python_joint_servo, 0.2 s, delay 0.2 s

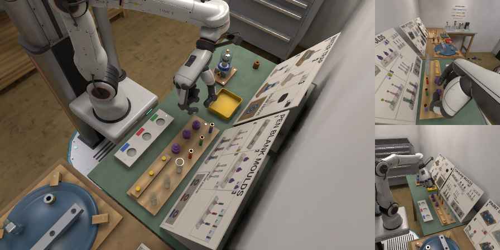R joints -39 -7 112 -82 119 124, 469 79 139, 49 -17 -85, -36 -93 -2, 10, tips 25 44 154, 25 89 156, 9 62 105, -14 57 93, -31 55 84. Torso joints 297. Camera 673 -351 802, -27 45 -85, 81 58 6
arm.servo_j([-0.680, -0.119, 1.953, -1.423, 2.076, 2.168])
arm.gripper.move(0.010)
arm.move_thumb(0.025, 0.044, 0.154)
arm.move_index(0.025, 0.089, 0.156)
arm.move_middle(0.009, 0.062, 0.105)
arm.move_ring(-0.014, 0.057, 0.093)
arm.move_little(-0.031, 0.055, 0.084)
torso.move(0.297)

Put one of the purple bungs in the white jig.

arm.servo_j([-0.695, -0.068, 2.001, -1.335, 2.067, 2.235])
arm.gripper.move(0.011)
arm.move_thumb(0.025, 0.043, 0.155)
arm.move_ring(-0.014, 0.058, 0.094)
arm.move_little(-0.030, 0.055, 0.085)
